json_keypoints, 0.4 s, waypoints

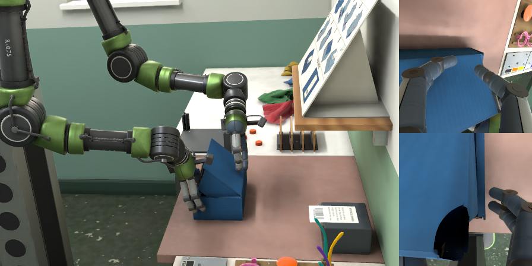R 428 -81 56, 28 10 -95, -1 -99 -10, 70, tips 0 -44 146, 12 43 146, -12 43 147. L 541 -33 131, 7 -44 -90, -6 -90 43, 38, tips 0 22 145, 12 -21 147, -12 -46 151. Base. Camera 600 -1322 776, -12 91 -39, 99 10 -7
{"right": {"points": [393.7, -92.8, 170.5, 428.2, -36.2, 60.7, 427.1, -126.0, 51.2], "thumb": [0.0, -44.3, 145.6], "index": [11.5, 43.2, 146.3], "middle": [-11.5, 43.0, 146.7]}, "left": {"points": [532.0, 19.6, 238.1, 539.0, -59.1, 143.2, 542.7, -6.6, 117.9], "thumb": [0.0, 22.0, 145.3], "index": [11.5, -21.0, 146.5], "middle": [-11.5, -46.0, 150.9]}, "base": [0.0, 0.0, 0.000]}

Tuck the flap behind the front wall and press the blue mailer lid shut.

{"right": {"points": [392.6, -92.2, 169.7, 427.1, -36.8, 59.6, 425.9, -125.2, 50.6], "thumb": [0.0, -42.9, 145.6], "middle": [-11.5, 42.7, 146.7]}, "left": {"points": [487.8, 38.8, 264.7, 485.2, -27.6, 162.1, 487.1, 16.0, 144.6], "thumb": [0.0, 22.1, 145.3], "index": [11.5, -21.1, 146.5], "middle": [-11.5, -22.2, 147.1]}, "base": [-0.1, 0.0, 0.000]}
